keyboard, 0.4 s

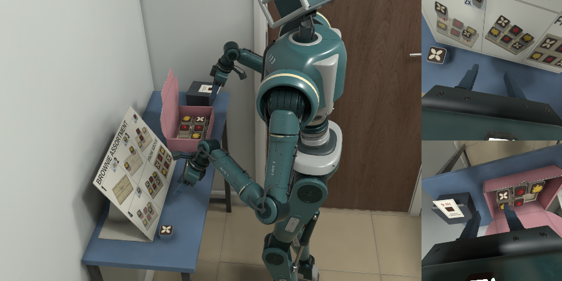R -61 1118 1738, -40 92 5, -12 0 -99, 52. L -190 1186 1243, -57 82 2, 10 4 99, 57. Base. Camera 1273, -4 62 78, 100 6 0

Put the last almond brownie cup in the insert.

L> a19 r10 s88 i1 j2 z6
